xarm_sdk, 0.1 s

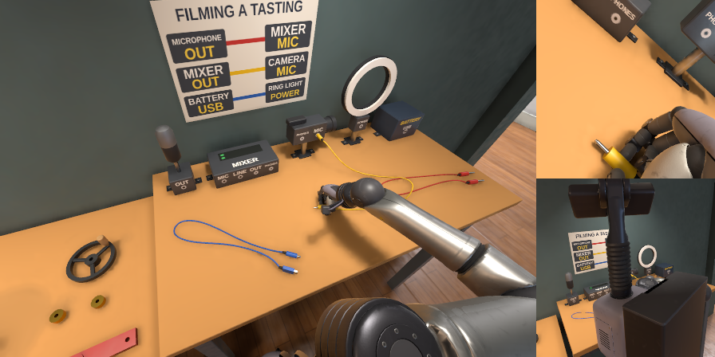R 333 -436 -2, 6 12 -99, 89 -46 0, 3, tips 15 27 91, 16 49 92, 6 36 62, -9 34 55. Base. Head -38 46. Camera 112 -52 550, 55 -43 -72, -62 -78 0
arm.set_servo_cartesian([332.9, -436.0, -2.5, 179.9, -7.8, 62.8])
arm.set_gripper_position(29)
arm.move_thumb(14.7, 27.3, 90.6)
arm.move_index(15.6, 48.9, 91.9)
arm.move_middle(5.7, 36.4, 61.9)
arm.move_ring(-8.7, 34.0, 55.3)
base.move(0.0, 0.0, 0.0)
head.move(-38.3, 45.8)

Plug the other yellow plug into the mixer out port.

arm.set_servo_cartesian([332.7, -436.0, -3.2, 179.9, -7.8, 62.8])
arm.set_gripper_position(0)
arm.move_thumb(16.2, 36.1, 85.1)
arm.move_index(17.5, 39.6, 85.3)
arm.move_middle(5.7, 36.4, 60.0)
arm.move_ring(-8.7, 34.0, 53.3)
base.move(0.0, 0.1, 0.0)
head.move(-38.2, 45.8)
